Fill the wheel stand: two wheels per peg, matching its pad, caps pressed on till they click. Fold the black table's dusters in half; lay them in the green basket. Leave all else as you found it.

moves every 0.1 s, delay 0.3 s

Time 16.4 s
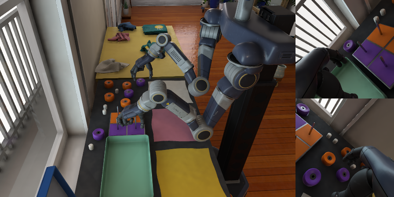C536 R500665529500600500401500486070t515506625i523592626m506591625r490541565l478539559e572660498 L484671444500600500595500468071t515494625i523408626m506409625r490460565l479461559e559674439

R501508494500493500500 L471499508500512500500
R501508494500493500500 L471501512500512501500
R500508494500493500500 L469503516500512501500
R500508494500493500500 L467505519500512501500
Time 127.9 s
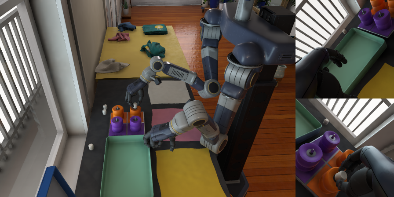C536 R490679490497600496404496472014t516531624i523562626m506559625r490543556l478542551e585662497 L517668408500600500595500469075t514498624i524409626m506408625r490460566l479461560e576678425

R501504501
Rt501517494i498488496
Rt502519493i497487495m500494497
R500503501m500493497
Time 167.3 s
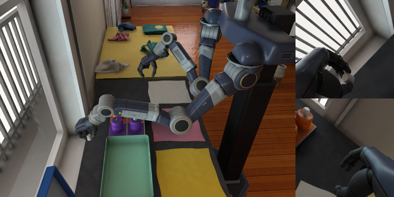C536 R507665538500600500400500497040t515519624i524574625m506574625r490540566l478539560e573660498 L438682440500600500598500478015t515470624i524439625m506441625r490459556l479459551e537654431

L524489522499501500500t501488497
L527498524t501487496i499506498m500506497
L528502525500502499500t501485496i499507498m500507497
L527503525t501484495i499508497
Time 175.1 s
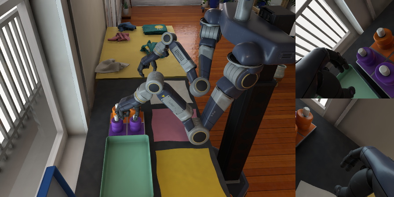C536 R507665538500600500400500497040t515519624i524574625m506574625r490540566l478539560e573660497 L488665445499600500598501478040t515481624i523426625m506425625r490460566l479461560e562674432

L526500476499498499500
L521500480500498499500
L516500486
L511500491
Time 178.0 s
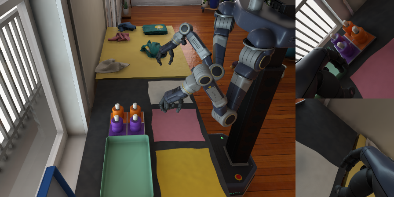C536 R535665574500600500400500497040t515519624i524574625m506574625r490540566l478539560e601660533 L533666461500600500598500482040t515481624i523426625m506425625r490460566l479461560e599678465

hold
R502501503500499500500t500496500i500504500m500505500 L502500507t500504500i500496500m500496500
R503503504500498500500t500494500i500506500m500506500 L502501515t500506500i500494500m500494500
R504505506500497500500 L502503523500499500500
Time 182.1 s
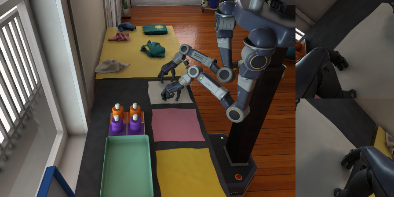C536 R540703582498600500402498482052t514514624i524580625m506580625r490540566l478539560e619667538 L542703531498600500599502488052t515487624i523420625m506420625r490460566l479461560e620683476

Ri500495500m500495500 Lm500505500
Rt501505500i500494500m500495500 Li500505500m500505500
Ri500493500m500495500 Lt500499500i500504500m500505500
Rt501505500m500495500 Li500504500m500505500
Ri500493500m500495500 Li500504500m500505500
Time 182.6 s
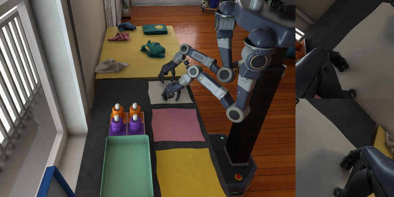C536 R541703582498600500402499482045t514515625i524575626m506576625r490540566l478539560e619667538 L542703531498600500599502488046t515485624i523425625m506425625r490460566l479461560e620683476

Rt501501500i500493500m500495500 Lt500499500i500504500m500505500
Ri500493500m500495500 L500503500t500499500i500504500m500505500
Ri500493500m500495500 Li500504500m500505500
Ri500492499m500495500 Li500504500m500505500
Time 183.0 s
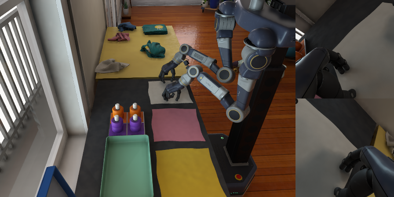C536 R540703582499600500402499482038t514515625i524567626m506570625r490540566l478539560e619667538 L542703531498600500599502488040t515486624i523430625m506431625r490460566l479461560e620683476

Ri500491499m500494500 Li500504500m500505500
R501504500499500500500i499497499m500494500 Li500504500m500505500
Ri499499499m500494500 Li500504500m500505500
Rm500494500 Li500504500m500505500
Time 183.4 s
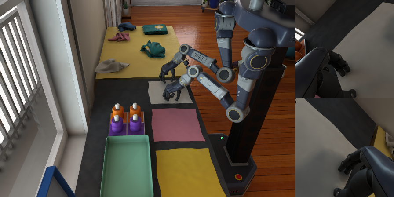C536 R540703582498600500402498482034t514513625i525562626m506564626r490540566l478539560e619667538 L542703531498600500599502488035t515486624i523435625m506437625r490460566l479461560e620683476

Rt501505500i500499500m500498499 Li500505500m500505500
Rt501510499i500496499m500497498r500500499l501501499 Li500505500m500505500
Rt502515498i499494498m500495497r500500497l501501498 Li500505500m500506500
Rt502516498i499494498m500494498l501500497 Li500505500m500506499
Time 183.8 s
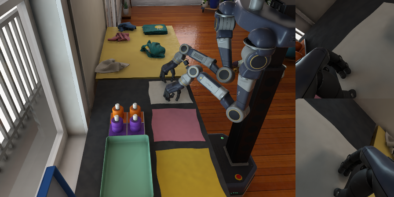C536 R540703582498600500402498482031t514513625i524559625m506560626r490540566l478539560e619667538 L542703531498600500599502488030t515486624i523440625m506443625r490460566l479461560e620683476

Rr500500497l501500497 Li500505500m500501499
Rr500500497 Li500505500
Rt501503500i501501502m500498502r500500503l500500503 Li500506499
Ri501501502 Lt500495500i500503499m500501500
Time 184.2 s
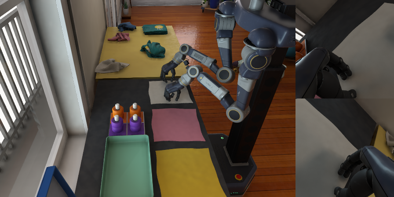C536 R541703582499600500402499482022t514517624i523552624m506554623r490540564l479539557e619667538 L542703531497600500599503488025t515487624i524446626m507447626r490460566l479461560e620683476

Ri501499501m500497501 Lt500490500i499502499m500504499r500500499l500500499
Ri500496500m500495500 Lt501485499i499502499m499506498r500500497l500500498
Ri500496500 Lt501483498i499504499m499506498l501500497
Ri500496499m500496500 Lt501483498i499505499m499505499r500500497
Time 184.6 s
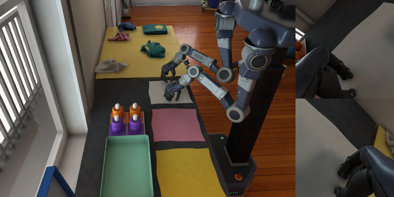C536 R541703582499600500402499482020t514517624i524553625m506551625r490540566l479539559e619667538 L542703531498600500599502488020t515485624i524452625m507447625r490460566l479461560e620683476

R500500500500500500500t501510499i499499499m500499499 L499500500500500500500t501486498i499504499m500504499r500500497l501499497
Rt501515499i499498499m499497498r500500498l500500498 Lt501488498i499503499m500503499r500500497
Rt501516498i499497499m499495497r500500497 Lt501492498i500502499m500504499r500500497l500500498
Rt501513498i499496499l501500497 Lt500495499m500503500r500500497l500500498
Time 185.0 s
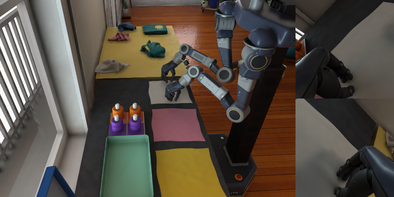C536 R540703582498600500402498482016t514516624i524548625m507548626r490540566l479539559e619667538 L543703531499600500599501488005t515475624i522456624m506454623r490460563l479461557e620683476

Rt501510498i499496499m500496499r500500497 Lt500495499l500500498
Rt500506499i499497499r500500497l501501497 Lr500499497l500499498
Ri499497499 Lt499500502i501497501m500496502r500500507l500501506
Rt500505499r500500497l500500498 Lt499498502l500501507
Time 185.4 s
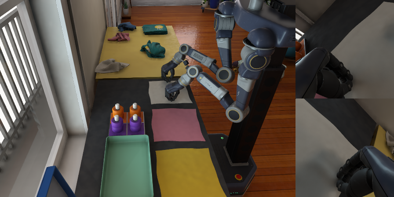C536 R540703582499600500402499482000t516533623i523545624m506543623r490540563l479539557e619667538 L542703531499600500599501488000t516467623i523456623m506457623r490460559l479460554e620683476

Rl500500498 Lt500497501i500494502m500493502
R500499500t500505499r500501497l500500498 L501499500t500494500i500499500m500499500
R500497500l500501498 L501497500t500493500m500501500
R501495500r500501498 L501495500
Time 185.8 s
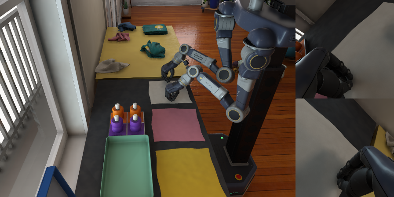C536 R540703582498600500402498482000t515534623i522544624m506543623r490540560l479540554e619667538 L542703531498600500599502488000t515466625i524454624m506454625r491460565l479461559e620683476

R501494500t501505499r500501498l500501499 L502494500500500501500t500494500
R501496500500500501500l500501499 L502495500t500492499
R501498500r500501499l500501499 L501497500i500501500m500499499
Rt500506498r499501499 Lt500496498i499499500m500498499
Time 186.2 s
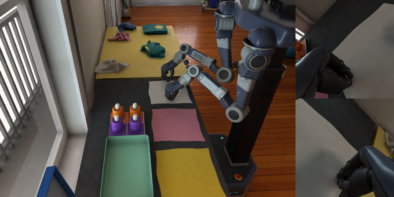C536 R540701582498600500402498482000t515535623i522544624m506543623r490541557l479541552e619667538 L542701531498600500599502488000t515461625i524452625m506452626r491460566l479461560e619683476

hold
Rt500503499i500502500m500504500r500501499 Lt500496498i499501500m500501499l500500499
Rt500499500i501504501m500505501r500500501l500500501 Lt500494498i499502499m500502499r500500498l500499498
Rr500500502l501499502 Li499503499r500500497l500500498
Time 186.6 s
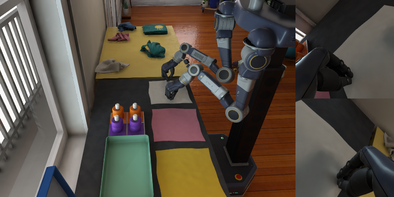C536 R540701582498600500402498482000t516535623i522545624m506543623r490542556l478542551e619667538 L542700531498600500599502488000t515459625i524450625m506450626r491460566l479461560e619683476

Ri501503501r500499503l501499503 L501500500t500495499i499502499l500499498
R501500500t500501500r500499503 Lr499499498l500500498
Rt501506499i500501500m500498499r500499501 Lr499499498
Rt501507498i500500499r500501499l500500499 L501500500
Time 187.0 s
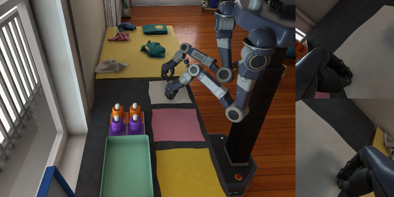C536 R540701582498600500402498482000t515534623i522545624m506548624r490542557l478541552e619667538 L542700531498600500599502488000t515458624i524449625m506450625r491460564l479461558e619683476

Rr500501498l500501498
Rt500499500i502506502m500502500 Lr500500501
Rt500495501i501507502m500506502r500500499l500500499 Lt500501499i500498500m500497500l501500501
Rt500484502i504522504m501521504r500500502l501498502 Lt500517501i503482502m501481502r500500502l501500502
Rt500474501i504537502m500531502r500498506l501497504 Lt500533501i501470502m501470502r500501503l501501502
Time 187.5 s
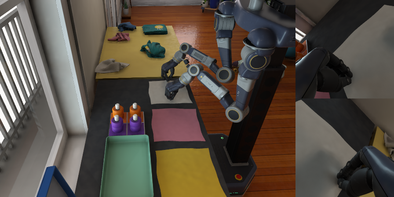C536 R540701582498600500402498482000t515536623i522545624m506546624r490542558l478541552e619667538 L542700531498600500599502488000t515458625i524449625m506450625r490459562l478461556e619683476

Rt500474500i501538500m500531500r500499504l500498506 Lt500535500i500471500m500470500r500501503l500500502
Ri499525497m499521498 Li498480498m499479498r500500502l500500502
Ri498512498m500513499r500500502 Li499488498m499488498r500500501
Rt500498500l501500502 Lt500503499
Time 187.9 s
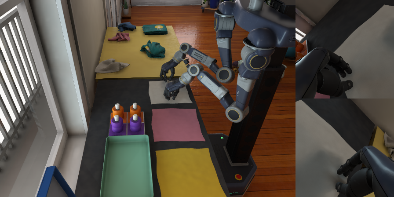C536 R540701582498600500402498482040t515516625i526571629m507572627r490541561l479539555e619667538 L542700531498600500599502488038t515480626i526427628m507427627r490460564l479461558e619683476

Rm500503500r500500502 Lm500498500
Rr500500502
hold
hold
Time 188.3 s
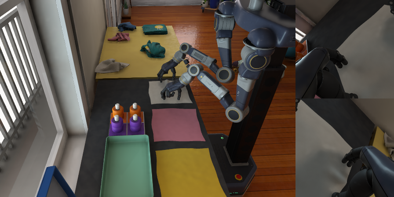C536 R540701582498600500402498482070t515504624i524589626m507589625r490541564l479539559e619667538 L542700531498600500599502488070t515495624i524411626m506411625r490460566l479461560e619683476

R501502500r500499501 L501502500
R501504500 L501504500
R501504500 L501504500
R501504500 L501504500
R500504500 L501504500
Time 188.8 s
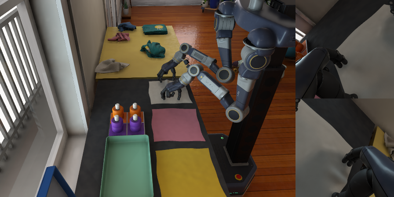C536 R540702582498600500402498482070t515504624i524589626m506589625r490540566l479539559e619667538 L542701531498600500599502488070t515495624i524411625m506411625r490460566l479461560e620683476

R500503500 L500504499
R501503500
L501502500
hold
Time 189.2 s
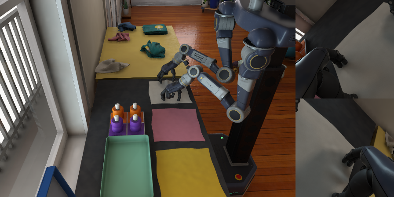C536 R540703582498600500402498482070t515504624i524589626m506589625r490540566l479539559e619667538 L542703531498600501599503488070t515496624i524411625m506411625r490460566l479461560e621683476

Lt499500500
Rt501506501i500498500m500496500 Lt499495500i500504500m500504500
Ri500497500m500495500 Lt499494500i500505500m500505500
L501502500m500505500
Rt501505500i500497500m500496500 Lt500494500i500504500m500504500
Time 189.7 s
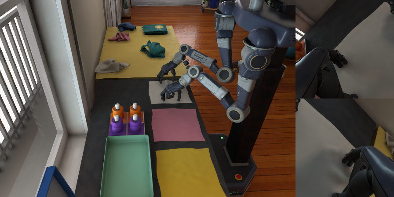C536 R540703582498600500402498482070t514504624i524589626m506589625r490540566l479539559e619667538 L542703531498600500599502488070t516496624i524411625m506411625r490460566l479461560e620683476

Ri500496500m500497500 Lt500485500i499506500m500506499r500500499l500500499
Lt501471497i499512499m500512498r500500497l501500497
Rt501505500 Lt502462493i499516498m500516496
Rt501502501i500501500m500499500 Lt500499500i500496500m500497501r500500501l500500501
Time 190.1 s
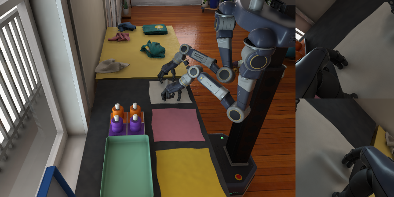C536 R540703582498600500402498482064t514506624i524585626m506584625r490540566l479539559e619667538 L543703531498600500599502488063t515494624i524417625m506416626r490460566l479461560e620683476

Rt501516500i499494500m500493499r500500499l500501499 Lt499517502m500491502l500500502
Rt502529497i499488498m500487497r500500497l500500498 Lt499522503i501486501
Rt503538493i499484497m500484496l501500497 Lt499515501
Rt500503500i501505500m500505501r500500499l501500500 Lt500513501i500499500
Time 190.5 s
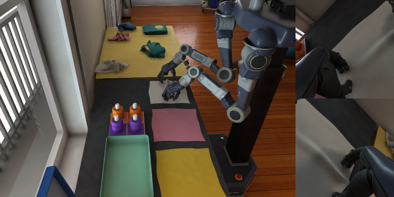C536 R540703582498600500402498482063t514505624i524583626m506583625r490540566l479539559e619667538 L542703531498600501599502488031t516472622i523427625m506424624r490460565l479461558e621683476

R500500500500500500500t500489501r500500502l500500502 L500500500t500513501
Rt499477502i501513501l500500502 Lt500513500
Rt500482500 Lt500510500i500501500
Rt500486500i500501500l500500501
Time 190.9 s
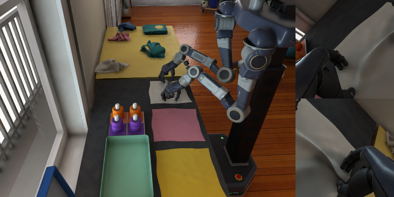C536 R540703582498600500402498482033t516527623i523574625m506575624r490540564l479539558e619667538 L542703531497600501599503488052t515484624i524416625m506418625r490460566l479461559e620683476

hold
Rm500501500
Rt500510500i500495500m500495500 Lt500493500i500505500m500505500
Rt500513500 Lt500489500
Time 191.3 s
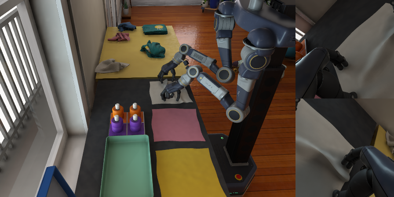C536 R540703582499600500402499482062t515506624i524583625m506582625r490540566l479539559e619667538 L542703531498600500599502488060t515493625i524417625m506418625r490460566l479461559e620683476

Rt500513500i500495500 Li500505500m500505500
Rt500501500i500499500m500499500 Lt500497500i500501500m500502500
Rt501513498i499492499m500493498r500500499l500500499 Lt501486498i499508499m500507498r500500498l500500499
Rt502526495i499486498m500486497r500500497l501500497 Lt501496500i500502500m500501500r500500501l500500501
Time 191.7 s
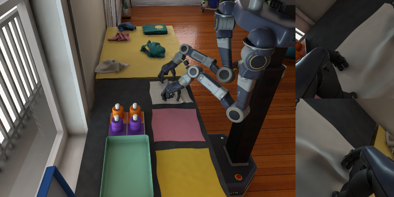C536 R541703582499600500402499482052t515512624i524578625m506579625r490540566l479539560e619667538 L542703531498600500599502488053t515489625i524422625m506422625r490460566l479461559e620683476

Rt503536490i498482496m499482495 Lt501497500m500501500r500500501l500500501
Rt499495501i501505501m500504502r500500502l500500501 Lt500498500m500498501r500500501
Ri501511502r500500502l500500502
hold
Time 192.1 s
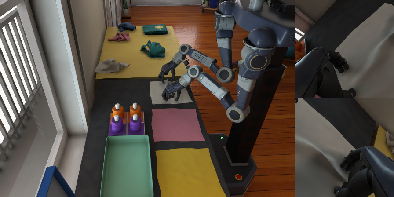C536 R541703582499600500402499482023t516530622i523567624m506568623r490540564l479539558e619667538 L542703531498600500599502488042t515484624i523426625m506426625r490460566l478461559e620683476

Rm500505501r500500501 Lt500496500
Rt500495501m500503500
Rt500496501 L501500500500500500500
Rt500496501 Lt500496500
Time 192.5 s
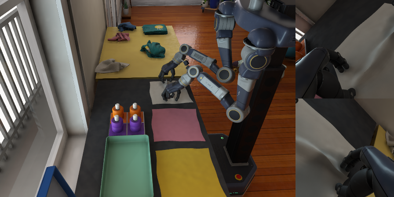C536 R540703582499600500402499482038t515521624i524575625m506574625r490540565l479539559e619667538 L542703531498600500599502488044t515484624i524425625m506425625r490460566l478461560e620683476

Rt500505500i500496500m500496500 L500500500t500493500i500505500m500505500
L500501500t500494500
R501502500t500505500i500496500m500495500 Lt500494500i500505500m500505500
Rt500505500i500496500m500495500 Lt501494499i500501500m500501500
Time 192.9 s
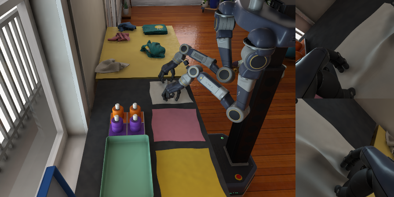C536 R540703582499600500402499482041t515519625i524575625m506576625r490540566l479539559e619667538 L542703531498600500599502488043t515483625i524425625m506425625r490460566l478461560e620683476

Rt500505499i500499500m500498500 L499502500t501484497i500505499m500505498r500500498l501500498
Rt502519495i499492498m500492497r500501498l500501498 Lt500496499i500501500m500501500r500500499l501500500
Rt503532490i498486496m500487495r500500497l500500497 Lt501487498i500505499m500505499r500500499l500500499
Rt503531489i498486496m499487495l501500497 Lt500500501i500499500m500498501r500500501l500500501
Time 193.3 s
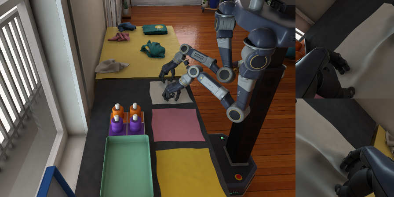C536 R541703582499600500402499482033t514522625i524569625m506570625r490540566l479539559e619667538 L543703531498600500599502488035t515480625i524430625m506430625r490460566l478461560e620683476

Rt502515495i499492498m499492498r500500497l501501498 Lt501498500m500499500
Rt498478506i502509503m500509504r500500502l500500502 Lt501499500i500497501m500497501
Rt498474507i502511503m501512505
Rt498475506i502511503l500500502
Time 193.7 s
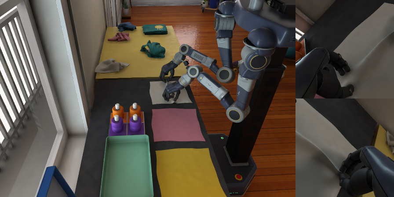C536 R540703582499600500402499482000t516546618i522559622m506558621r491540563l479539556e619667538 L542703531499600500599502488028t515476625i524433625m506433625r490460565l479461559e620683476

Rt499489502i502508502m501504501l500500502
R501501501t500493501i500500501r499500501l500500501
Rt500494501i500497500
Rt500494501i499497499 Lt501497500
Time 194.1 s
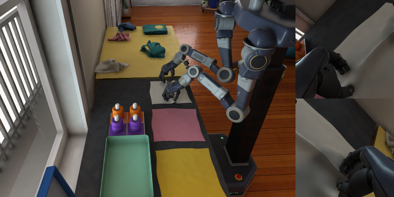C536 R540703582498600500402499482027t515527624i524570626m506568626r491540565l479539559e619667538 L542703531498600500599502488030t515476624i524431626m506431625r490460566l479461560e620683476

R501500500i499497499m500499500 L501500500
hold
Rt500496501
Rt500498500
Ri500501500
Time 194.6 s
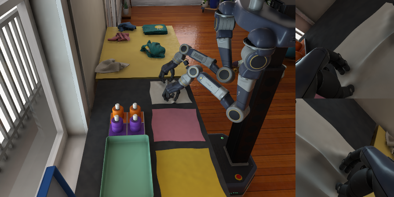C536 R540703582499600500402499482028t515524625i523567625m507568625r490540566l479539560e619667538 L542703531498600500599502488030t515476625i524431626m506431625r490460566l479461560e620683476

R501501501t500506500i500495500m500495500 L500501501t500493500i500506500m500505500
R501502500t500506500 L500503501t500494500
R501503500t500506500m500495500 L500504500t500498500i500506500m500505500
Rt501508498i500497499m499497499 L500505500t501490498i500504499m500503499
Rt502520494i499492497m499492496r500501498l500500498 Lt502477493i499509497m500509496r500500498l500500498
R498503500t503530489i498487495m499487494r500500497l501500497 Lt504467488i498513495m499513494r500500497l501500497
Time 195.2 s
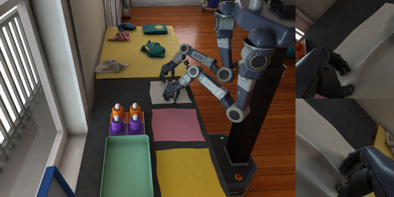C536 R541703582499600500402499482021t515527625i523562625m507563625r490540566l479539560e619667537 L542703531498600500599502488024t514475625i524436626m506435625r490460566l479461560e620683476

Rt503525491i499490497m500490496 Lt504469489m499510496
Rt501511496m500495499r500500497l501501497 Lt502486494i499506498m500505498r500500497l501499497
Rt501508497i500497499m500497499r500500497 Lt501490496i499504499m500503499r500500497
Rt500505499i499498500m500498500l500500498 Lt501493498i500503500m500502500l500500498
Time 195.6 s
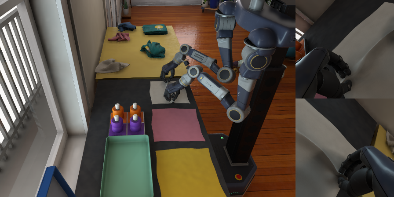C536 R541703582499600500402499482000t516542621i522555623m506555622r490540564l479539557e619667538 L542703531498600500599502488000t515459621i523444623m506444622r490460564l479461558e620683476

Rt500503499i500498500m500499500r500501497l500500498 Lt501495499r500500497l500500498
Rt501513495i499493498m499494498l500500498 Lt502486495i499507498m500507498l500500498
Rt503524488i498487495m499488494r500501498l500501498 Lt503475488i498513495m500512495r500499497l500499498
Rt503525487r500501498l500501498 Lt503474487m500512494l500499498
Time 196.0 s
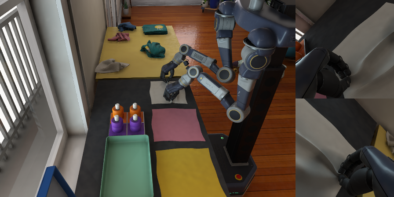C536 R540703582499600500402499482000t516542622i523555623m506555623r490540561l479540555e619667538 L542703531498600501599502488000t516459621i523444624m506443623r490460561l479460555e620683476

Rt503526487i497487495m499489494r500501498 Li497514494m499512494
Rm499488494l500501499 Lm499512494r500499499l500499499
Ri497486494r500501499l500501499 Lt503474486i496515494m499513494l500499499
Rt503527486m499488494r500501499
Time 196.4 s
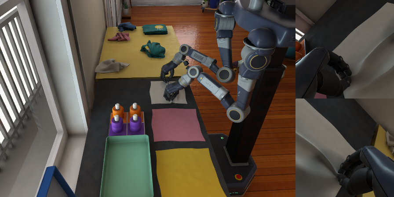C536 R540703582499600500402499482000t516542622i523554624m506554623r490541558l478541552e619667538 L542703531498600501599502488000t517458622i524444624m507445623r490459558l478459552e620683476

Rt503527486i498485494m497488494r500501499 Lr499499499
Lt503473487i498516494
Lt503473486m497513494r500499499
Rt503528486m502489494 Li498516493
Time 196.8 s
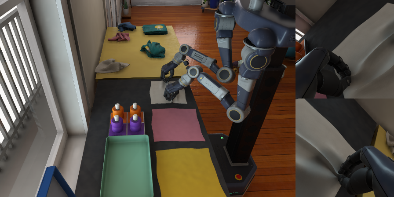C536 R540703582499600500402499482000t516542622i522554624m506553623r490542556l478542551e619667537 L542703532497600501599503488000t517458622i522444624m508445623r490458557l478458551e620683476

Lt502472485i497516493m498514493
hold
Li496516493
Ri496485493 Lt501472485
